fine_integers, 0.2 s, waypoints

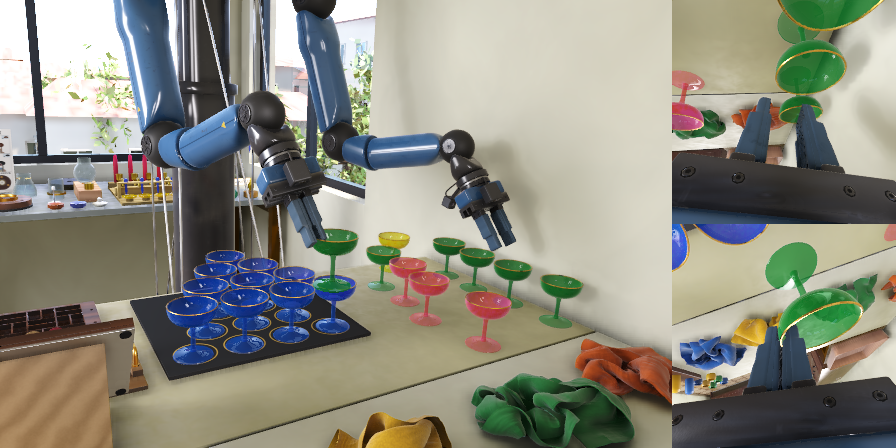R 617 -108 854, 59 11 -80, 8 98 19, 6. L 621 350 791, 59 7 -81, 14 97 19, 28. Base. Camera 1281 -541 1070, -79 56 -24, 57 82 4
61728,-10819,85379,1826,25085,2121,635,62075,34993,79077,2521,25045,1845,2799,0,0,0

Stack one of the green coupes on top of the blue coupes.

58866,-15359,85845,1857,25078,2081,39,62061,34988,79089,2518,25047,1855,2799,-11,-11,0
